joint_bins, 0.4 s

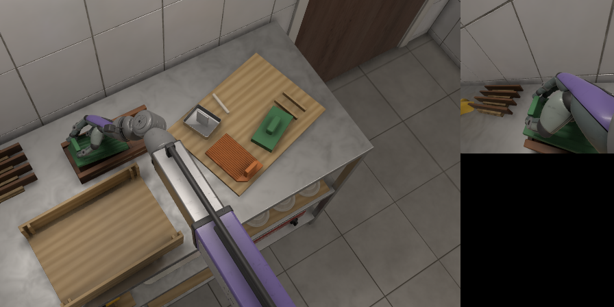R joints 23 79 195 56 -52 -5, 812 -143 105, 24 78 -59, 92 -38 -14, 38, tips 15 20 122, 23 72 123, 6 73 123, -8 29 64, -17 31 56. Torso joints 621. Base. Camera 217 179 1411, 18 -39 -90, -80 -60 9

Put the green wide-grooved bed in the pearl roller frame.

130 125 136 136 120 111 63 128 128 128 128 128 128 128 128 128 128 128 128 128 128 128 128 128 128 128
